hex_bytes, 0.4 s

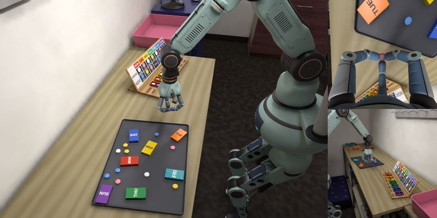R 23 665 791, 0 100 -1, -95 0 30, 12, tips 0 -15 132, 12 6 132, -12 7 132. Base. Camera 741, 0 64 77, 100 0 0

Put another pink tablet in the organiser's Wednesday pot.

3848EF7B8800800800FFF800800800800800800800800800800800800
